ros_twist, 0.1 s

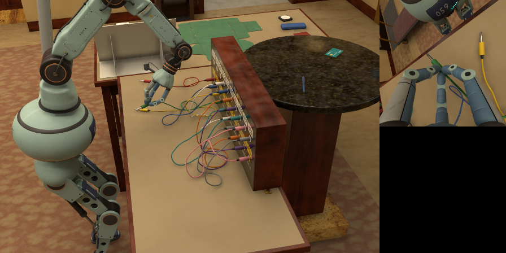R 316 -62 100, -60 -20 -78, 68 38 -62, 6, tips 0 -15 146, 8 1 145, -8 1 145. Base. Camera 234 -1628 1085, 12 80 -58, 98 -18 -4

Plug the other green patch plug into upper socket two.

twist: {linear: {x: 0.068, y: 0.050, z: 0.100}, angular: {x: 0.25, y: 0.26, z: 1.41}}
gripper: {position: 0.000}
thumb: {thumb_x: 0.000, thumb_y: 0.000, thumb_z: 0.000}
index: {index_x: 0.000, index_y: 0.000, index_z: 0.000}
middle: {middle_x: 0.000, middle_y: 0.000, middle_z: 0.000}
cmd_vel: {linear: {x: 0.000, y: 0.000}, angular: {z: 0.00}}
